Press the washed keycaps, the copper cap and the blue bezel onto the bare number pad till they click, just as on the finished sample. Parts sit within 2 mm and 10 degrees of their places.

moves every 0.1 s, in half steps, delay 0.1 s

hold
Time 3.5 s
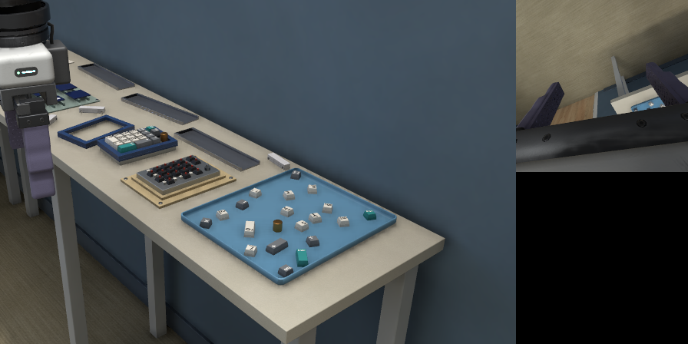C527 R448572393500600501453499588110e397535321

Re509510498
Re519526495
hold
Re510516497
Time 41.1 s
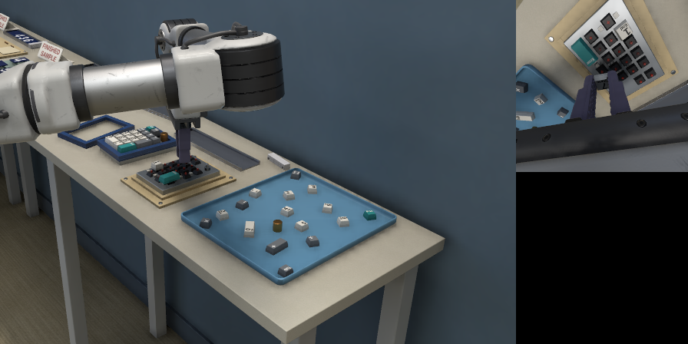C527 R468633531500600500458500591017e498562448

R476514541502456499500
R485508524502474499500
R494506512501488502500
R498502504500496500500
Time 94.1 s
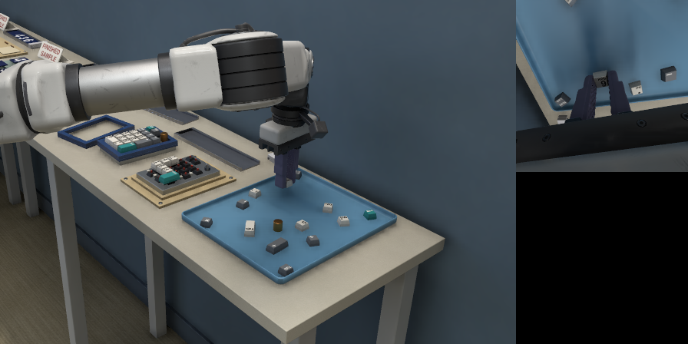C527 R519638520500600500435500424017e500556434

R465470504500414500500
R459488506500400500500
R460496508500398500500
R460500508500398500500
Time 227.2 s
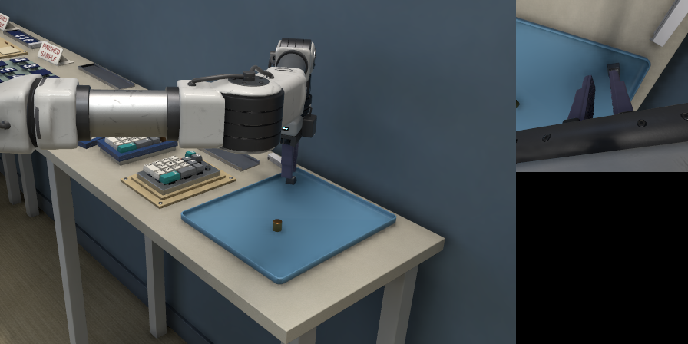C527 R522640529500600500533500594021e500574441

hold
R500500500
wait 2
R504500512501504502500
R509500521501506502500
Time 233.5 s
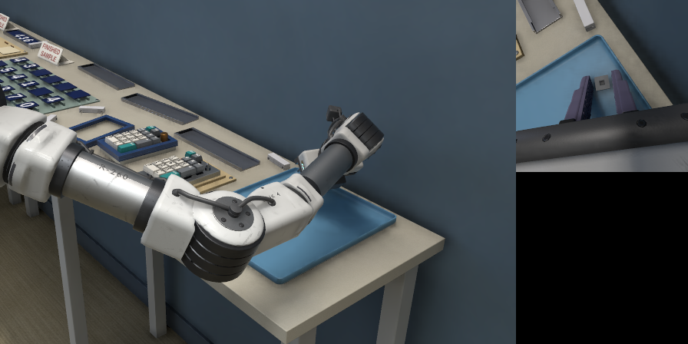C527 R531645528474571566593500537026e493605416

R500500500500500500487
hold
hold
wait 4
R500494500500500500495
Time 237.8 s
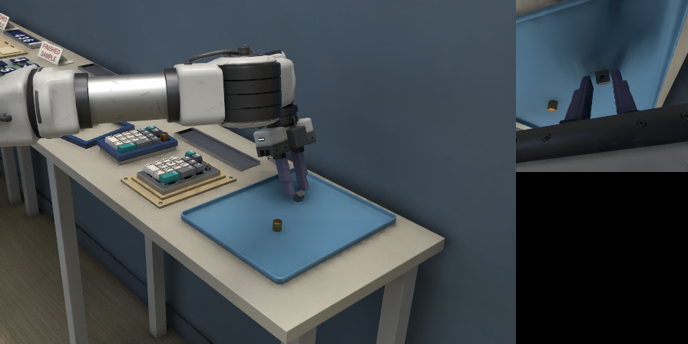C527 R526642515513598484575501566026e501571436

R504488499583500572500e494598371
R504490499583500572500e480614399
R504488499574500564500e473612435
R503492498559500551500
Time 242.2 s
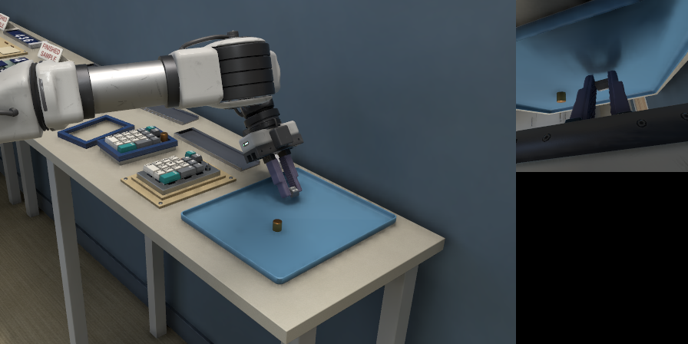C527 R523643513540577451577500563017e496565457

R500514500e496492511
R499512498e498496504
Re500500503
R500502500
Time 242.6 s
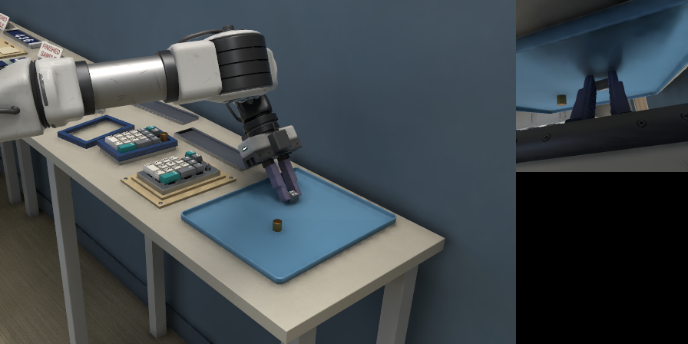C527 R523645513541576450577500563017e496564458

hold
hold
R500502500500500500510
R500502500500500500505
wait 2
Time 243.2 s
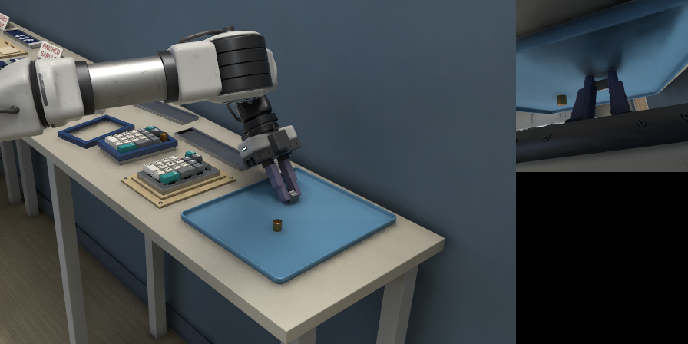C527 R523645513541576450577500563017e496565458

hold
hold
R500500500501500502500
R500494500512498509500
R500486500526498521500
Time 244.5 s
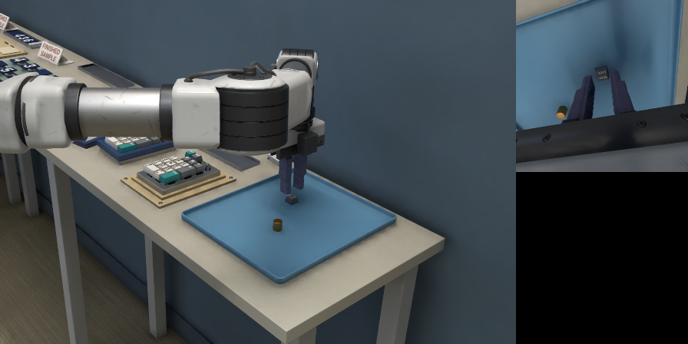C527 R523640513501600500577500564022e501569425

hold
R500502500
R502506499500502500500
R502510499500504500500
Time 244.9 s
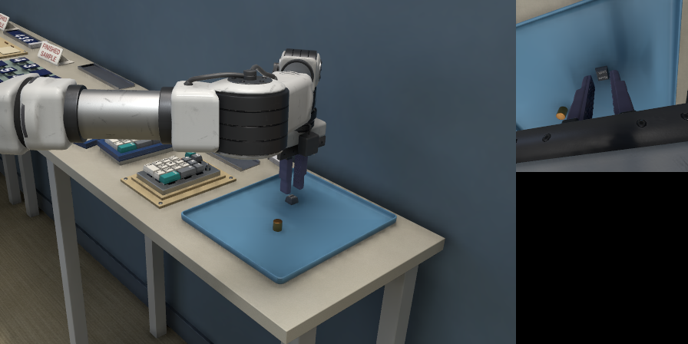C527 R523640513500600500577500564022e501569425

R502512499
R500510500
R500510500
R500510500
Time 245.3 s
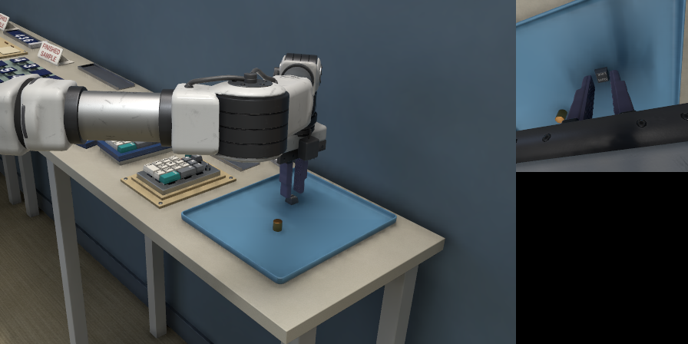C527 R523643513500600500578500563022e501570425

R502512499
R502512499
R500512500
R500510500
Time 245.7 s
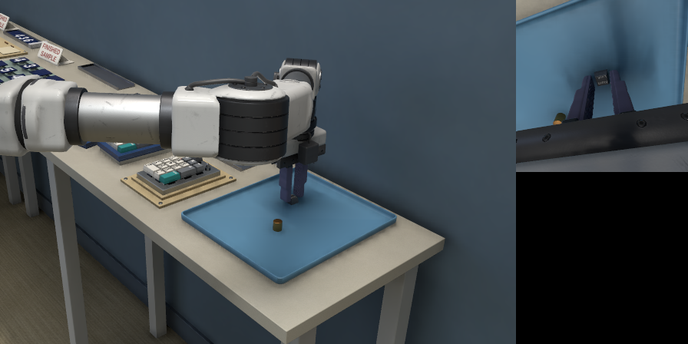C527 R523645512500600500578500563022e501572425

R500510500
R500512500
R500512500
R500500500
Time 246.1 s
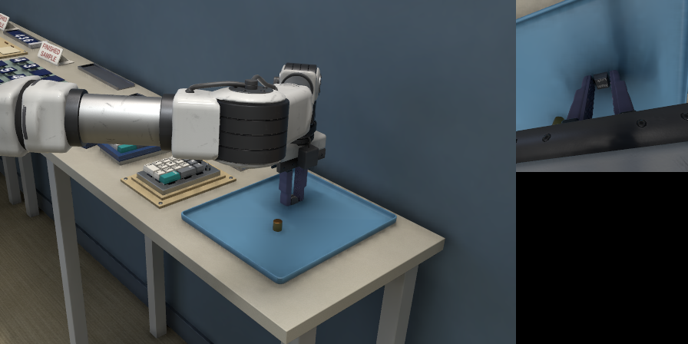C527 R523647512500600500578500563022e501572426

hold
hold
hold
hold
hold
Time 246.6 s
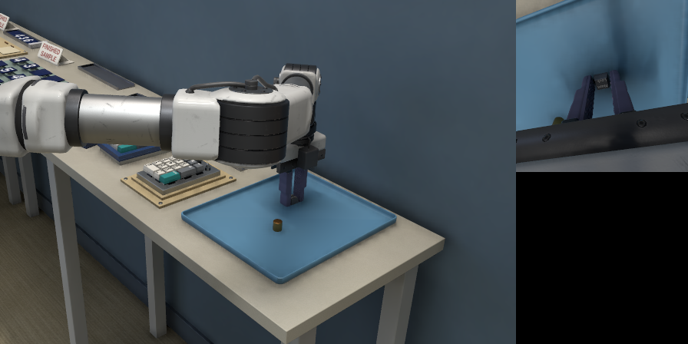C527 R523647512500600500578500563022e501572426

hold
hold
R500498500
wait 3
R500500500500500500492
hold
hold
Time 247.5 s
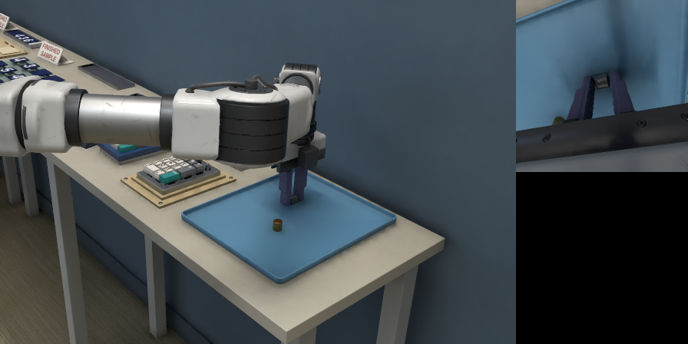C527 R523646512500600500578500563017e501572426

hold
hold
R500500500500500500496
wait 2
R500496500
R500480500
R497458502500498500500
R486440508499488498500
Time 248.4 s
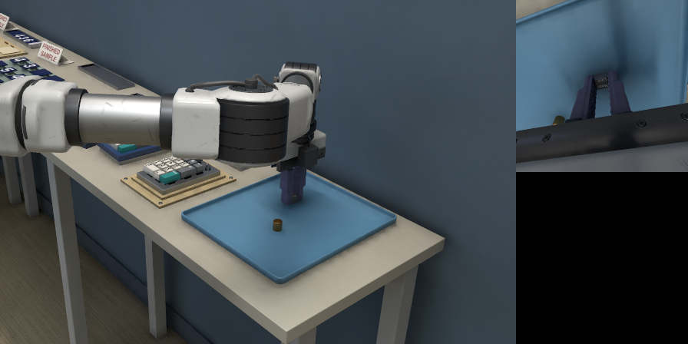C527 R523644513500600500578500563017e501570425

R468436517499472498500
R434452536498444501500
R405472550498422501500
R387490559498408501500
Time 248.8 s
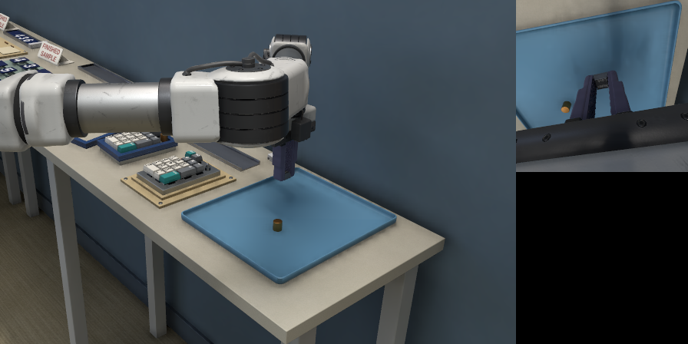C527 R514633517500600500559500581017e501565429

R387496559500406500500
R387500559501406502500
R388502561501406502500
R389508560498406501500
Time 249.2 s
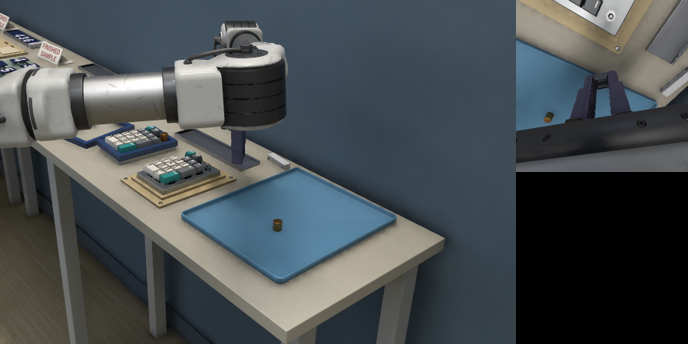C527 R491632530500600500497500600017e500565442

R394514556500412500500
R413518547500426500500
R436518534501446502500
R460514520501466502500
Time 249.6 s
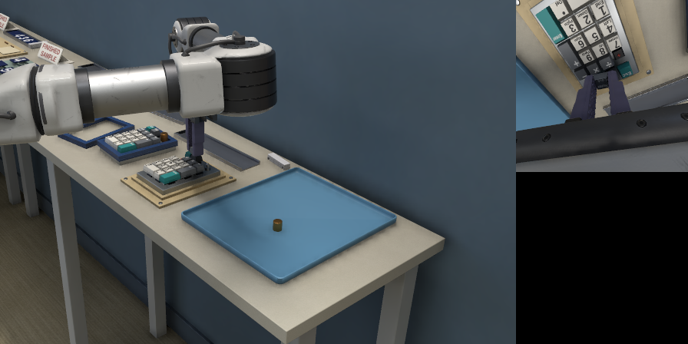C527 R472635540501600499444501583017e497567455

R479508511500482500500
R491504505500492500500
hold
R500500500
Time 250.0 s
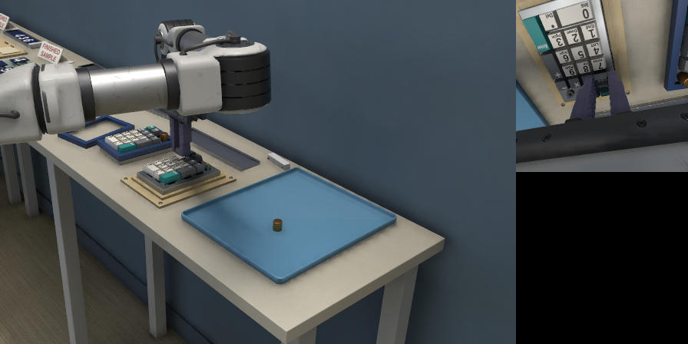C527 R468637542500600500434500575017e496568457

hold
hold
R502502499
R502504499
R502504499
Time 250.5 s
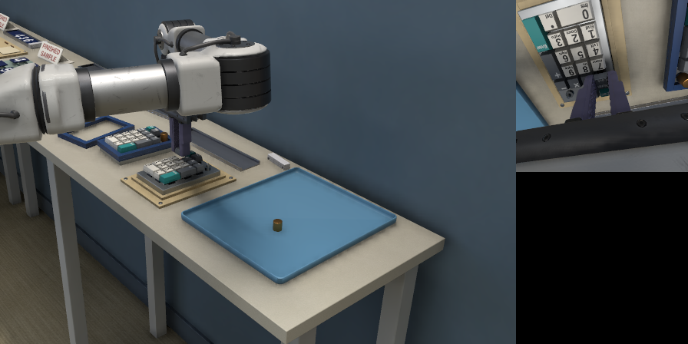C527 R468637542500600500434500575017e496568457

R501504502
hold
R500502500
hold
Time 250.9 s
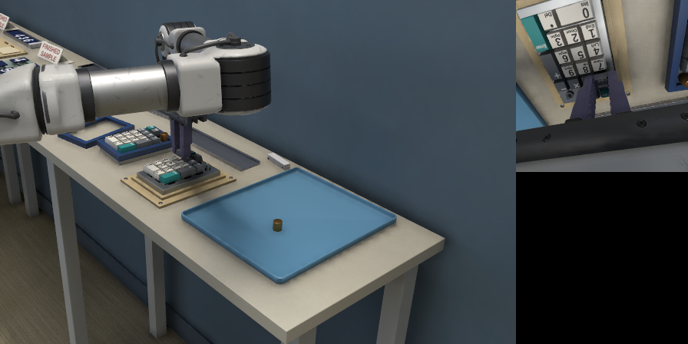C527 R468638542500600500434500575017e496568457

hold
hold
R500500500500502500510
R500500500500502500504
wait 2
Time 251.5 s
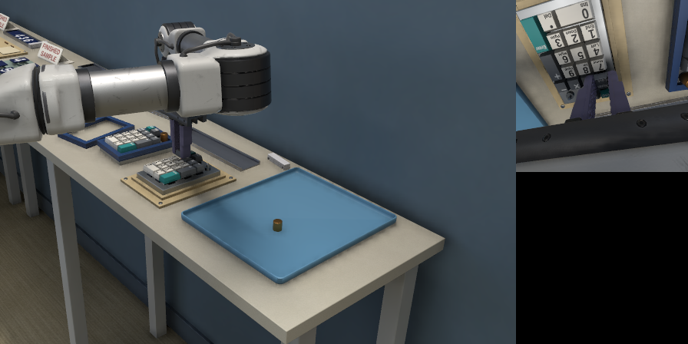C527 R468638542500600500435500576023e496568457

hold
hold
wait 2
R502498499500498500500
R503496498
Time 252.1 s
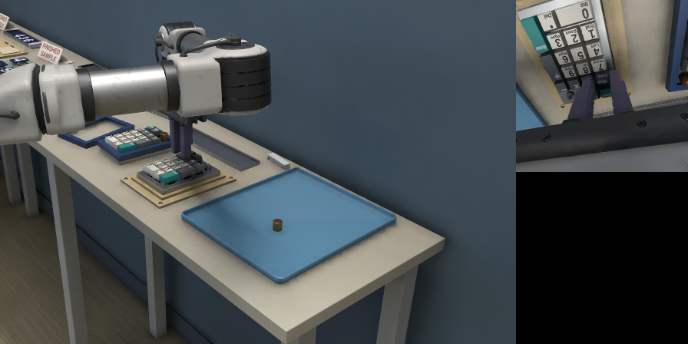C527 R468638542500600500435500576021e496568457

R510494490
R514496482
R513502485
R507508492
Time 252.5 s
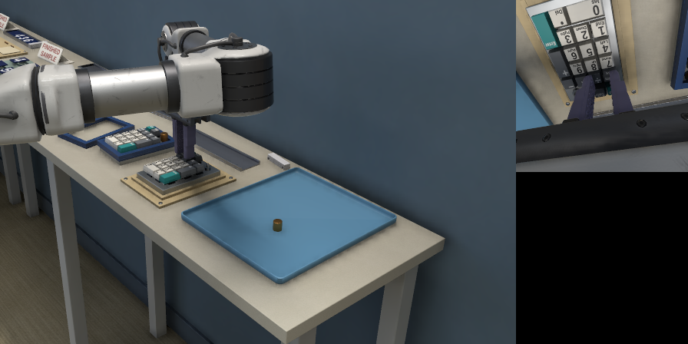C527 R470637540500600500434500575021e497567454

R502516499
R500520500
hold
hold
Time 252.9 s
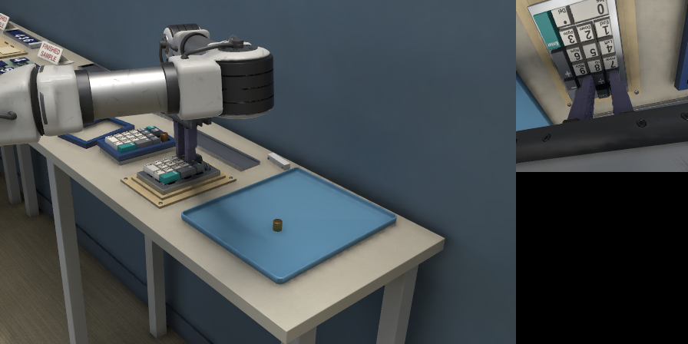C527 R470638540500600500434500575021e497568454

R502518499
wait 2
R502496499
R502478496
R509468488
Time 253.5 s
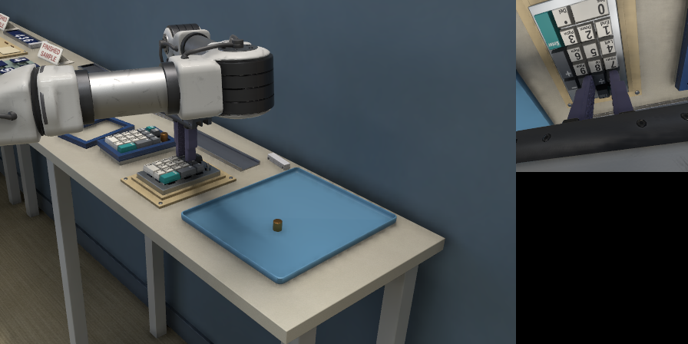C527 R471636539500600500434500575021e498567453

R521468474
R545484450e513496442
R565494427e517504411
R577500413e515502398
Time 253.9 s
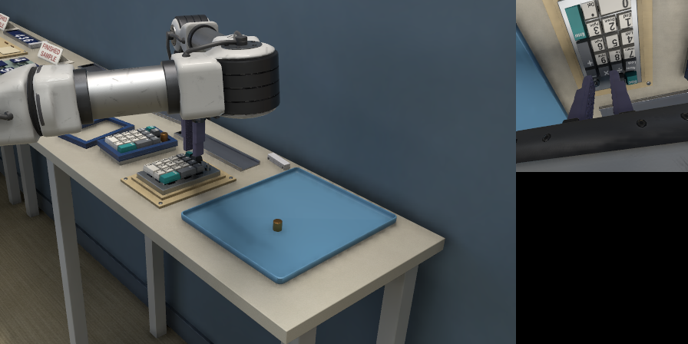C527 R479632530500600500434500575021e500566442

R576500412
R577502413
R575502414500500500500
R577500413
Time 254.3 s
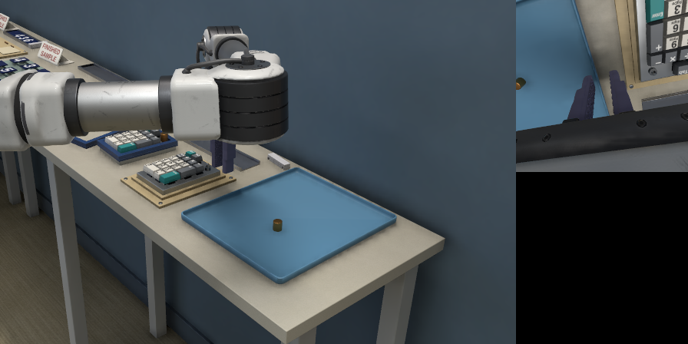C527 R494632513500600500434500575021e501565422

R577502413
R577512416
R572522420
R558528435
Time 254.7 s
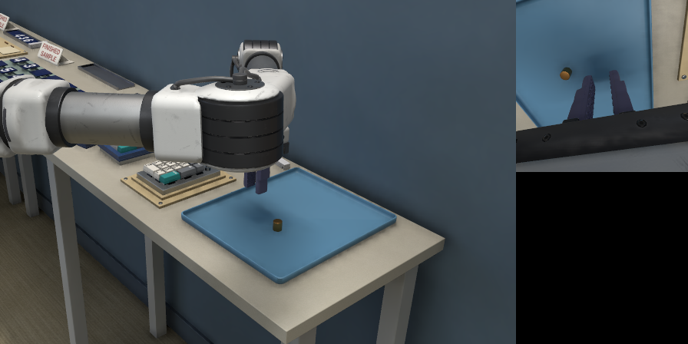C527 R509634496500600500434500575021e498566406

R545528450
R528522471
R515512483
R505504494
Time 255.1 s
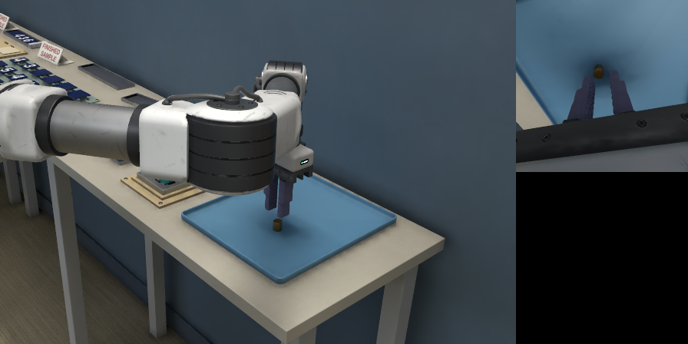C527 R516639488500600500434500575021e496568400

hold
hold
R500512500
R500522500
R500526500
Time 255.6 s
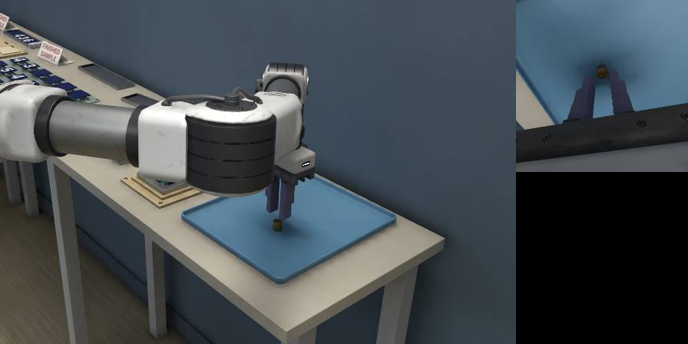C527 R516640488500600500434500575021e496569400

R500520500
R500514500
R500508500
hold
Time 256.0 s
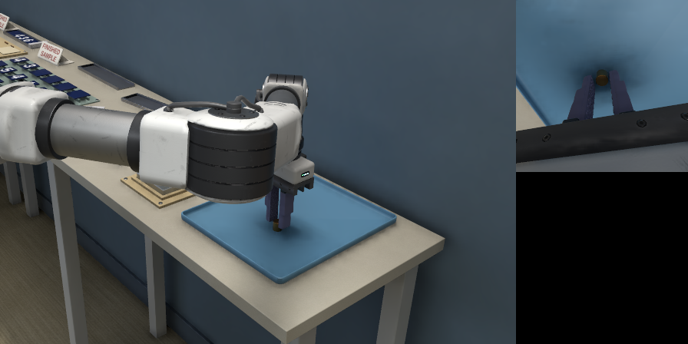C527 R516644488500600500434500575021e496570400

hold
hold
R500500500500500500489
hold
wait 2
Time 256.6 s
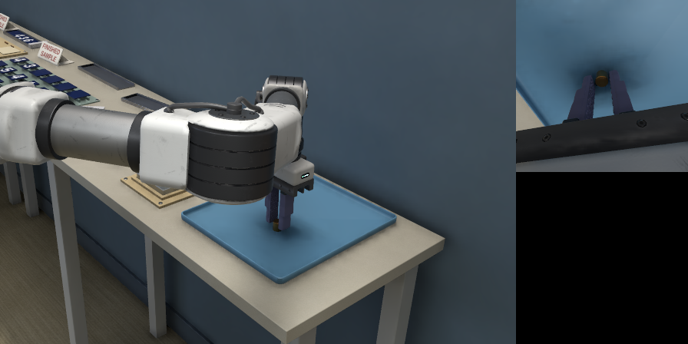C527 R516644488500600500434500575015e496570400

hold
R499500498500500500495
R499500498500500500504
hold
R500488500
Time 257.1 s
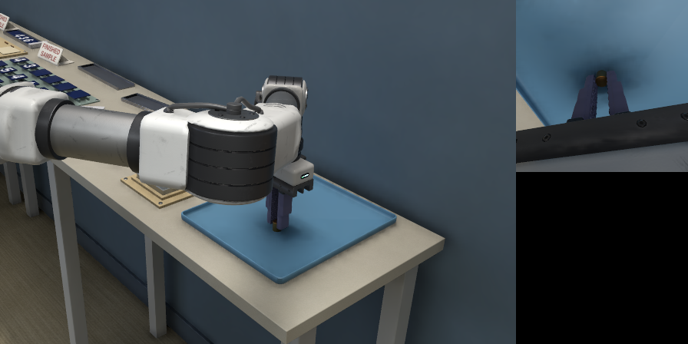C527 R516644488500600500434500575014e496570400

R500468500
R495448506
R487438520
R470444543e509480531
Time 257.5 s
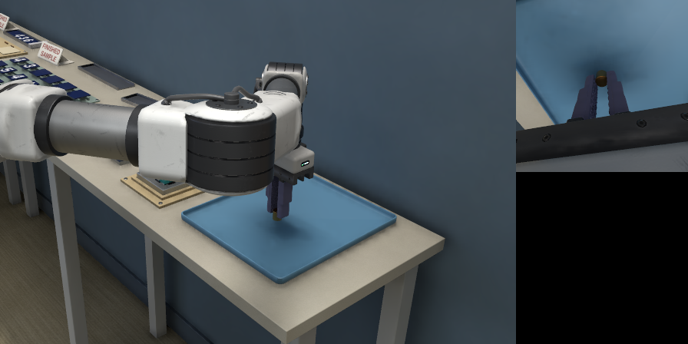C527 R515635489500600500434500575014e496565401

R451460571
R435480590
R430492596
R430498596
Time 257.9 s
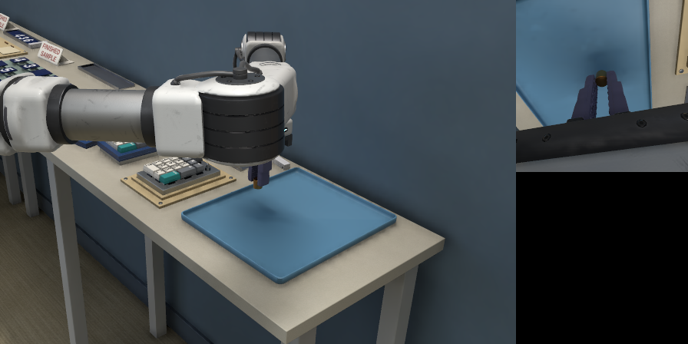C527 R503630505500600500434500575014e500564415

R430500596
R432504595
R433512594
R441518583
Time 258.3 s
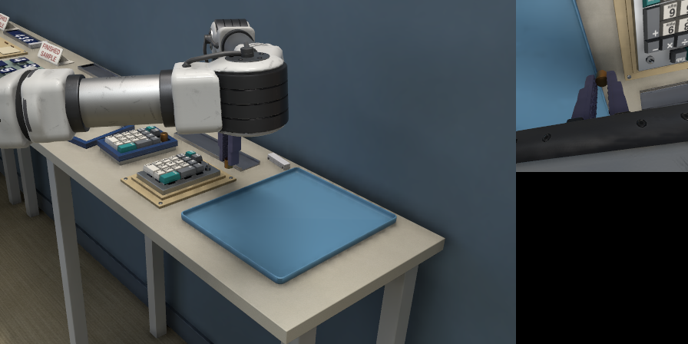C527 R490631525500600500434500575014e501564435

R453518567
R468514544
R481510527
R491506515
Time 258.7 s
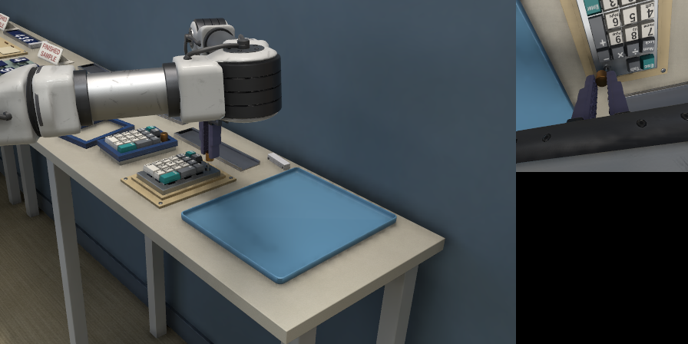C527 R482634535500600500434500575014e499566446

hold
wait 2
R502502499
R502506499
R502512499
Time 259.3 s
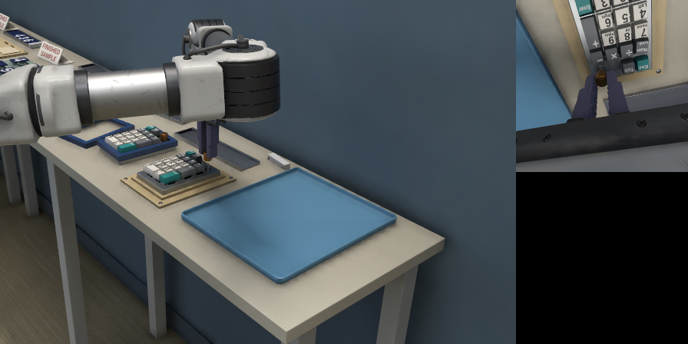C527 R482634536500600500434500575014e499566447

R500516500
R500516500
R498514501
R500514500
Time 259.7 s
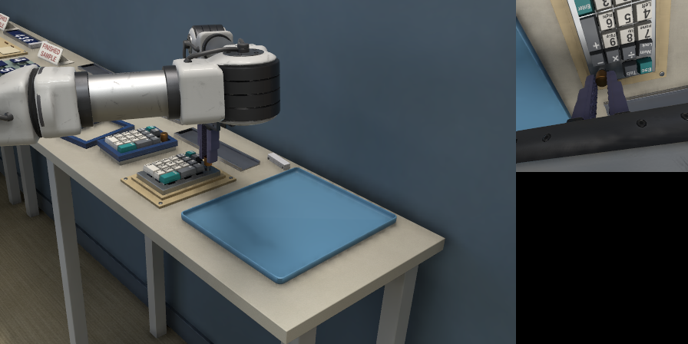C527 R482637535500600500434500575014e499568447

R500514500
R500514500
R500516500
R500516500
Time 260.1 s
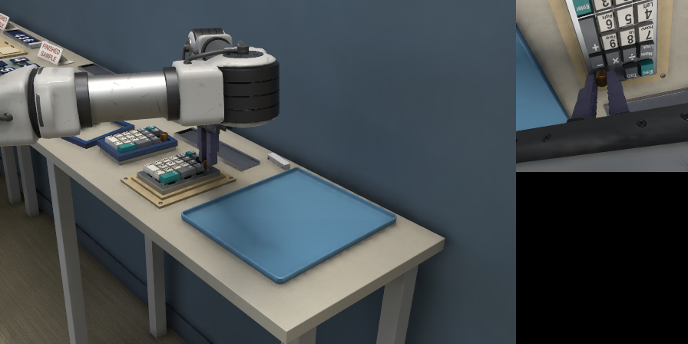C527 R482638536500600500434500575014e499568447

hold
R500510500
R500506500
hold
R500504500
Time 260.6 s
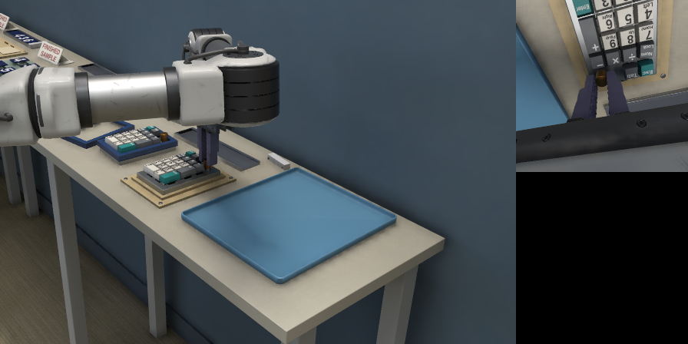C527 R482638536500600500434500575014e499568447

hold
hold
R500500500
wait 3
R500500500500500500510
R500500500500500500508
hold
hold
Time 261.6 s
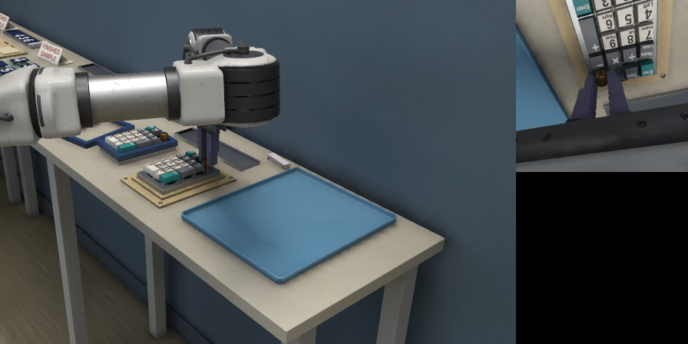C527 R482638536500600500434500575024e499568447

R500494500
R500476500
R502466499
R500474500
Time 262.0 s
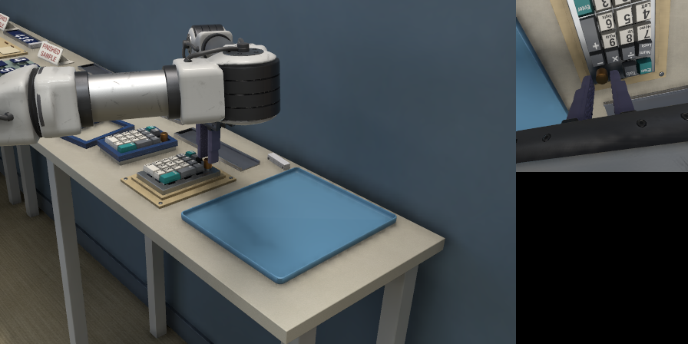C527 R482634536500600500434500575022e499566447

hold
hold
hold
R502480499500500500540
R498462501500500500540
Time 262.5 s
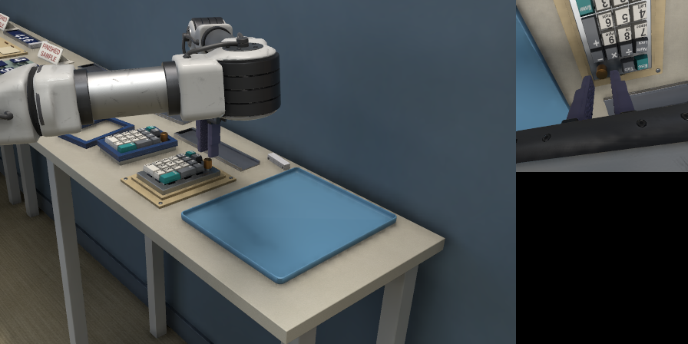C527 R482633535500600500434500575022e499565446

R487464510500500500540
R471482522500498500540
R444496545498494501540
R419500565500492500540
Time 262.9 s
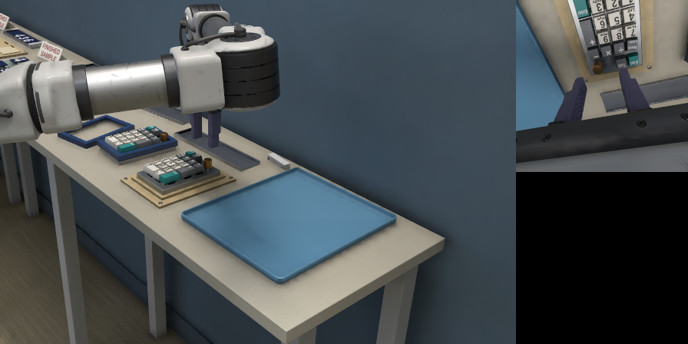C527 R478627538500600500434500575058e498562452

R403500577500492500540
R403500577500492500540
R403500577500492500540
R403500577501490502535
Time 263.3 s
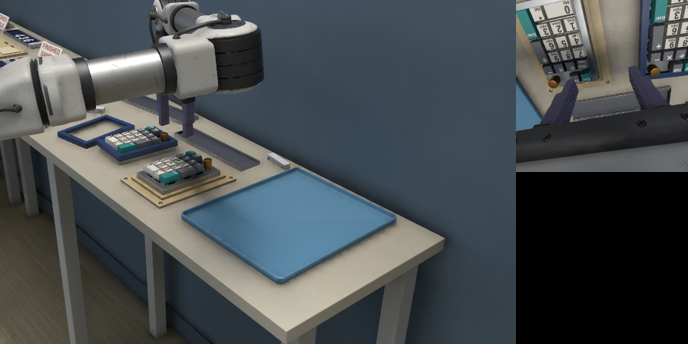C527 R460627553500600500429500571082e490563471

R403500577501490502500
R403500577500492500500
R401500578500492500500
R401500578502492499500
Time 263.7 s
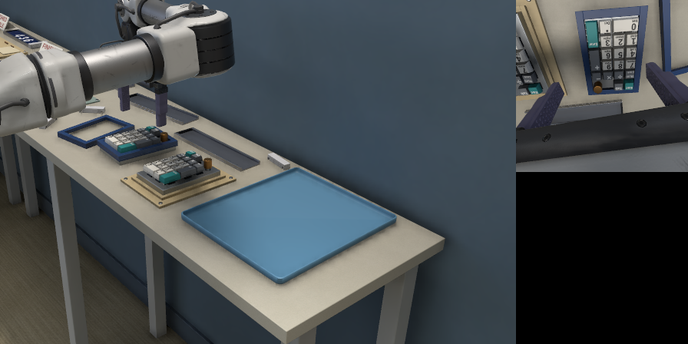C527 R440627569500600499425500566110e477564490

R404510576503492500500
R409518572503492500500
R425524560501492502500
R444524545500494500500
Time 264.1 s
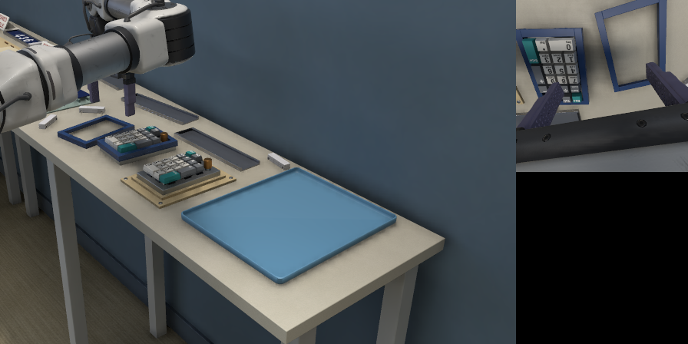C527 R421629584500600500422500562110e460566504

R466518528
R482510516
R493504508
hold
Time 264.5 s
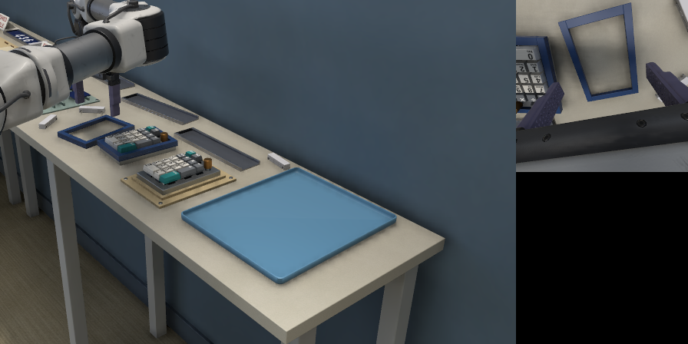C527 R415633589500600499420500561110e454568508

hold
hold
R498514497502500499500
R495528496
R495546496
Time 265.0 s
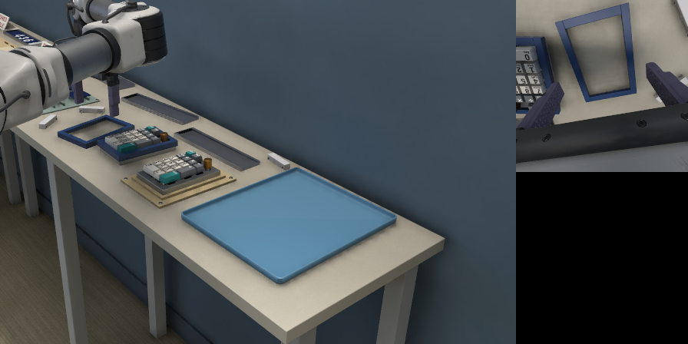C527 R414634589500600500420500560110e454569508

R497552500
R500550500
R500540500
R500524500
